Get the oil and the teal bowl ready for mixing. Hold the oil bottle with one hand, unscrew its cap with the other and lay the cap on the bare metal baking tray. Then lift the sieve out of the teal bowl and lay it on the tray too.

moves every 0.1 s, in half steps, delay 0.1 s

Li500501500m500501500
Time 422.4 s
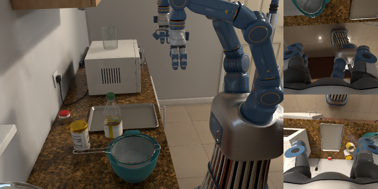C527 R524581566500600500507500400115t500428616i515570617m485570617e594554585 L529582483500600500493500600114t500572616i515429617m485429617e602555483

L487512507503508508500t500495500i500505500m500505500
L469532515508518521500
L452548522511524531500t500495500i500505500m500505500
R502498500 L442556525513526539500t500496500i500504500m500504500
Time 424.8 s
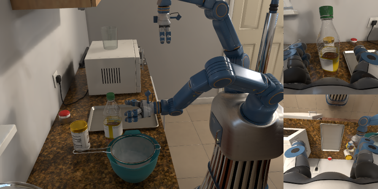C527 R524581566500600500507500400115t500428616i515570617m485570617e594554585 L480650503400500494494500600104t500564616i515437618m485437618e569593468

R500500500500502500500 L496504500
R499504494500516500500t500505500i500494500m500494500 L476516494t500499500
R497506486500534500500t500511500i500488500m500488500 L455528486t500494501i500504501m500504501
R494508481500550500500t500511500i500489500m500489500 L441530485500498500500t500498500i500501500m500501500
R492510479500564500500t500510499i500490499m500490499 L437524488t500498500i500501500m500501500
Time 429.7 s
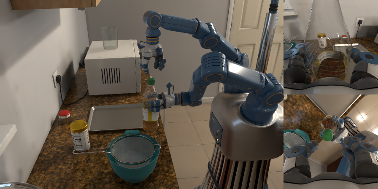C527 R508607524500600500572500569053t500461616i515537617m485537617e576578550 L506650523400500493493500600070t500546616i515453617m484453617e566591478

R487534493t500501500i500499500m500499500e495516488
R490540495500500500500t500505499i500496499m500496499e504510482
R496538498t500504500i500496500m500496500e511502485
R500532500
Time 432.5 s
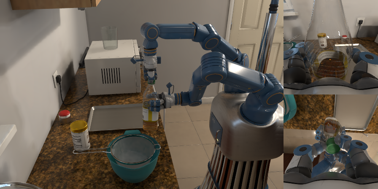C527 R506619522500600500473500596016t500480613i519518616m474519615e577579550 L506650523400500492492501600070t500547616i516454617m486453617e566591478

R504498500500390500500i496486493m512490496 Li500517498
R504498500500390498500t500513493i495482490m510494497
R506496501500392498500i494482491m511493497e498500504
R504496500500392500500
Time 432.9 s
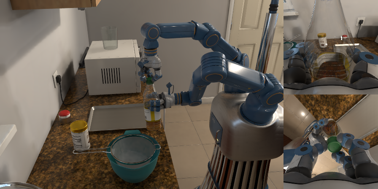C527 R506619522501600500412501547010t500484612i522521617m473512612e576578551 L506650523400500492492500600069t500547616i516454617m486455617e566591478

R506496501500390500500t500509495i492484492
R504498502500390500500t500508496
R504500502500392500500t500503499i494494498m508501502
R504500500500392500500t500500502i496500502m506502503
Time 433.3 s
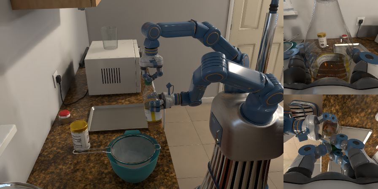C527 R507619522500600501405500468000t500493607i518505609m480506609e577576554 L506651523400501492492500600069t500546616i514453617m483455617e566591478

R504500500500392500500t500500502i498500502m504502503 Li504519497m504516498
R502500500500394500500t500501500i499499500m503502503
R502500500498414500500t500503499i499497499m502502503
R502500498498456498500t500504498i499496498m502502503
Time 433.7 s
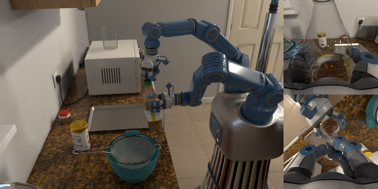C527 R507619523500600501456501410000t500493609i516505611m483503608e576574557 L506651523400501492492499600069t500546616i512453618m482455617e566591478

Rm502502503
Rt500504497i499496498m502501502 Li506520496
R502498500500500500500t500503499i499497499m502503503 L502498500500500500500
Rt500499501i499500501m501506505
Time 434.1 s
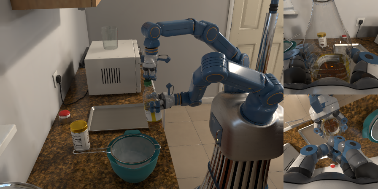C527 R507618523500600501467501406000t500493609i516503611m483502608e576575558 L506651523400501492492498600069t500546616i513453618m482455617e566591477

Rt500496504i499504503m501508506
Rt500493505i499506505m501510507
Rt500493505i499506506m501510507
Rt500496502i499502504m501509506
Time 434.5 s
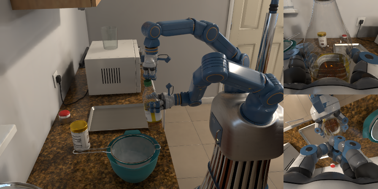C527 R507618524500600501467501406000t500489613i516507615m484504610e576574558 L506651522400502492492497600069t500546616i514453617m483454617e566591477

Rt500505497i499493499m501503503
Rt500513491i500486493m500498499
Rt500514490i500485491m500497498
Rt500510492i500489493
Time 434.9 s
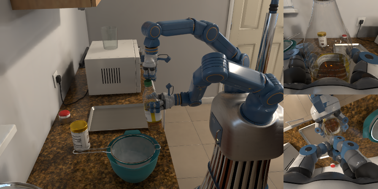C527 R507618524500600501467501406000t500492611i515503615m485503610e576574558 L506651522400501492492497600069t500546616i514453617m483454617e566591477

Rt500505497i499495498m500501502
Rt500494505i499507505m500510509
Rt500496505i499505504m500507510 Li506519497m505517498
Rm500505509
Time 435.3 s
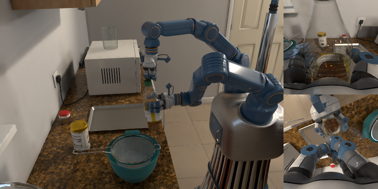C527 R507618524500600501467501406000t500490613i516503617m484503612e576574558 L506651522400502492492498600069t500546616i514453617m483454617e566591477

R502498496t500490502i499509501m500515507
R502488496t500486501i500518499m500529504
R502480496500514500500t500484501i500522499m501540501
R502478496500538500500t500482500i500526500m501547499
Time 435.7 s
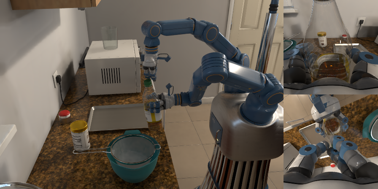C527 R507616523500600501466501406008t500480616i515512618m484510616e575575557 L506651523400502492492497600069t500546616i515453618m485454617e566591477

R502486498500566500500t500484500i499519500m501522499 L502496496498500504500i503518497m501518497
R503494494498594500500i499514499m500509500 L505496486497500508500
R503498490500612500500i500508499m500498501 L508498477495502510500
R505500490500616500500 L508498473495502512500
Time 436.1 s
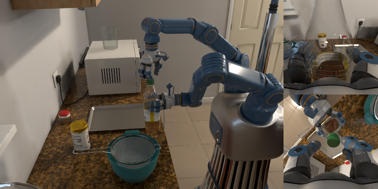C527 R507614523500600500420500440050t500464616i515533618m485540616e575577555 L507651521400497493493499600069t500546616i518454617m487453617e566592476

R505500490500616500500 L506502472497502514500i500518497m499519497
R505500490500616500500 L506510474497500514500
R503502490500616500500 L506518480497500510500
R503500490500616500500 L503522490
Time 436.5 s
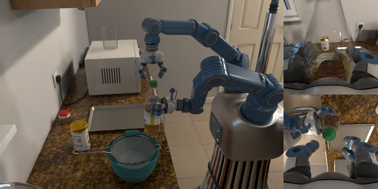C527 R508614520501600500403501523052t500462616i515536617m485537617e575578552 L508653515401488494494501600069t500546616i517454617m486454617e565597474

R505500490500616500500 L502520498
R505500492500618500500 L502516500
R505500492500618500500 L502510500
R505500490500616500500e510504481 L500504500
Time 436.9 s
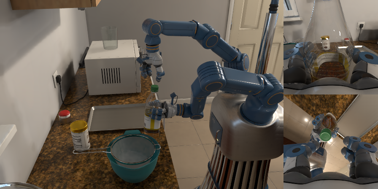C527 R508614518501600499457501590052t500462616i515536617m485537617e576579550 L508657514401487494494501600069t500546616i516454617m486454617e563600475

R505502490500616500500e510506481
R503502490500616500500
R503500490500608500500
R503500490500594500500
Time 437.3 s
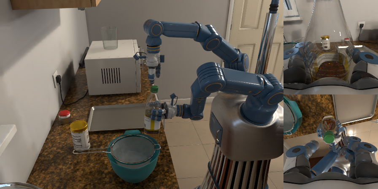C527 R509615516500600499541501591052t500462616i515536617m485537617e577580547 L508657514401487494494501600069t500546616i517454617m486454617e563600475

R503500492500566500500
R502500496500530500500 Lm498518497
hold
hold
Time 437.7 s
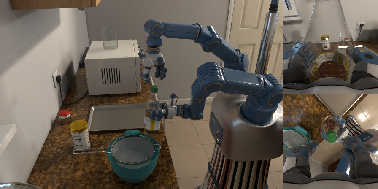C527 R509615515500600499573501568052t500462616i515536617m485537617e578581546 L508658514401487494494501600069t500546616i517454617m486454617e563600475

hold
R500500500 L502494500500500498500
R500502500 L502490500500500496500
R498506500 L504488500501500494500
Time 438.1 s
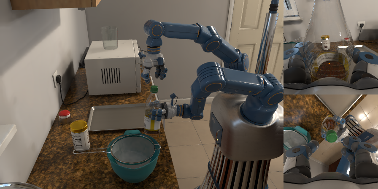C527 R509615515500600499573501568052t500462616i515536617m485537617e577581546 L508657514401488494494501600069t500546616i516454617m486454617e564599474

R498506500 L504490500501500494500
R500506500 L504496500501500494500
R500508498 L502502500
R498506498 L500504500
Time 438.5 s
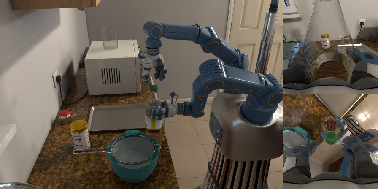C527 R508617515500600499573501568052t500462616i515536617m485537617e577582545 L509657514400493494494501600069t500546616i516454617m485454617e565597474

R498504500 L500504500
R500502500
hold
hold
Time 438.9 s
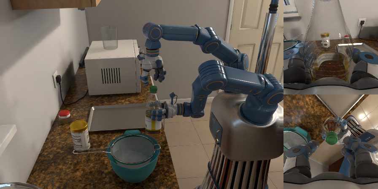C527 R508618514500600499573501569052t500462616i515536617m485537617e577582545 L508658514400493494494501600069t500546616i516454617m485454617e565598474

hold
R504520502t500503499i500497500m500498500 L502500500
R506542503i500498500m500499500 L502502500
R506544501502500500500t500509497i500493499m500494499
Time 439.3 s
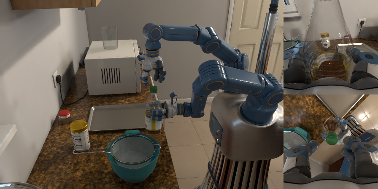C527 R508621514500600499573501569050t500463616i515536617m485536617e579581544 L508658514400493494494501600069t500546616i516454617m486454617e564598474

R502536500t500505500i500496500m500496500 L502504500
R500522500i500495500m500496500
Rt500503501i500496500m500496500
Rt500504501i500496501m500496501 Li500518497
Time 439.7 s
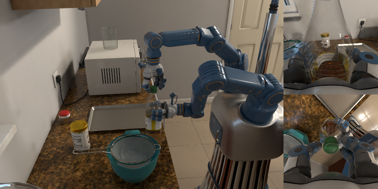C527 R508628514500600500573500568041t500468615i515531617m485533617e580581543 L508658514400492494494501600069t500546616i516454617m486454617e564598474

R502498500t500504500i500496500
Rt500505500i500495500m500496500
Rt500505500i500495500m500495500
Rt500499500i500495500m500495500
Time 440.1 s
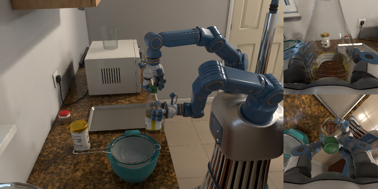C527 R509628514500600500573500568031t500473616i515526617m485528617e581581543 L508658514400492494494501600069t500546616i516454617m486454617e564598474

Rt500499500i500495500m500495500
Ri500499500m500495500
Ri500501500m500495500
Rm500495500
